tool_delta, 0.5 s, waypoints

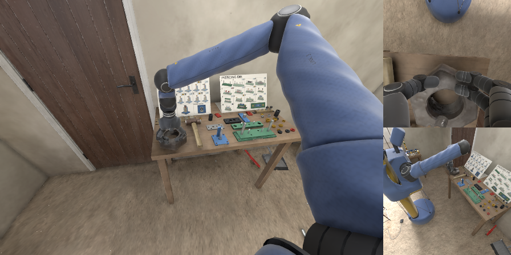R -114 522 532, -2 100 -1, -99 -2 -16, 31, tips 0 -27 158, 15 26 160, -15 26 160. Base. Head -14 38. Camera 1380, 0 62 78, 100 0 0

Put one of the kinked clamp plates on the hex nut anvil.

R483506471500500499501t500500500i500501501m500501501 B499501500
